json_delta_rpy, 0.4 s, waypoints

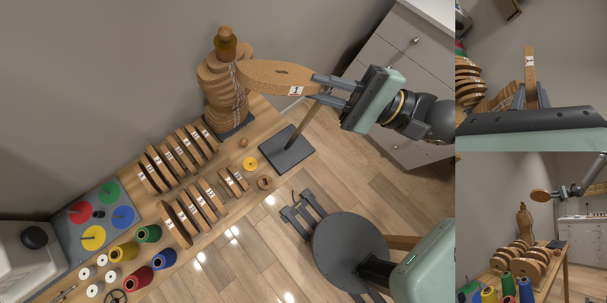R 604 175 426, 85 53 0, 27 -44 86, 20. Base. Camera 505 449 756, 28 -19 -94, -61 -79 -2

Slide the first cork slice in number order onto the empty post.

{"arm": {"position": {"x": -25.7, "y": -74.3, "z": 6.0}, "rotation": {"roll": -16.1, "pitch": -11.9, "yaw": 12.7}, "grip": 0.00}}
